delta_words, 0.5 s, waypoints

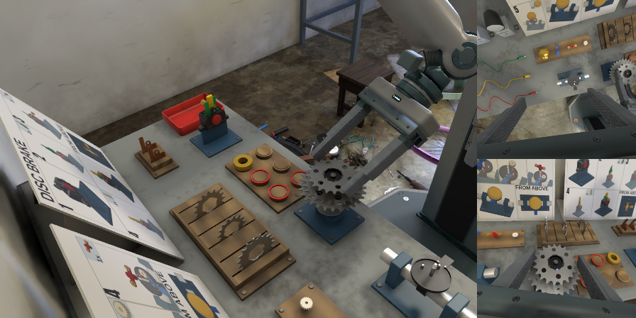R 126 465 490, -73 62 -29, -37 0 93, 87. L 253 267 235, 0 100 0, -50 0 87, 128. Base. Camera 1430, -5 66 75, 100 8 0

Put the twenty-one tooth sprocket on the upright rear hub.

R down 10 tipaway 0 close 8 L right 0 tipaway 0 B500500500
